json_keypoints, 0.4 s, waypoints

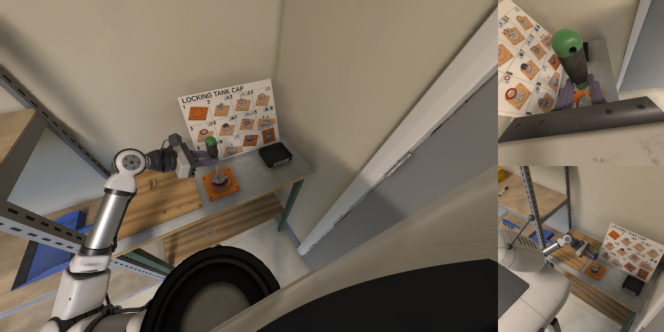R 638 -74 982, 12 -89 -44, -99 -14 -1, 27. Base. Camera 240 -32 1388, 59 -27 -76, -41 -91 0
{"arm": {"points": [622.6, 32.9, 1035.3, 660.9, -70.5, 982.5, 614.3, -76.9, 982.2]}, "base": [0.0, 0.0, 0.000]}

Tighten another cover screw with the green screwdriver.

{"arm": {"points": [617.4, 21.3, 1028.7, 643.2, -84.3, 976.8, 623.4, -87.2, 976.7]}}
